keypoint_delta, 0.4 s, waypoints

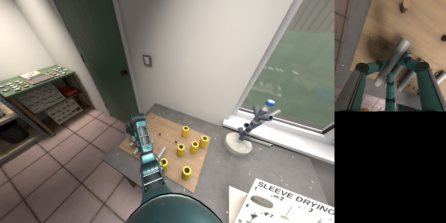R -210 670 448, 3 100 2, 86 -1 -51, 31, tips 0 -19 154, 23 13 153, -23 13 153. Base. Head 8 43. Camera 731, 0 68 73, 100 0 0

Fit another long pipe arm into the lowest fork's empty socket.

R597467569547498511516493519t500521489i491495497m507496498 B500500500 E500500
